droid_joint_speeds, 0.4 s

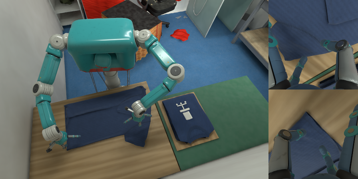R joints 56 32 -42 57 -124 91 12, 573 -286 78, -1 -2 -100, -97 -23 1, 43, tips 0 -29 123, 93 0 112, 0 28 123, -95 0 110. L joints 79 49 -92 95 -92 67 -106, 466 208 106, -1 -1 -100, -98 -22 1, 44, tips 0 29 123, 96 0 108, 0 -29 123, -96 0 109. Torso joints 493. Base. Camera 814 161 1132, -50 3 -86, 6 100 0

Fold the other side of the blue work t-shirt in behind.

[0.01, -0.05, -0.03, -0.08, -0.01, -0.05, -0.03, 0.65, 0.000, 0.000, 0.000, 0.000, 0.000, 0.000, 0.000, 0.000, 0.000, 0.000, 0.000, 0.000, -0.02, -0.12, 0.04, -0.37, 0.09, 0.02, -0.27, 0.65, 0.000, 0.000, 0.000, 0.000, 0.000, 0.000, 0.000, 0.000, 0.000, 0.000, 0.000, 0.000, 0.000, 0.007, -0.001, 0.014]
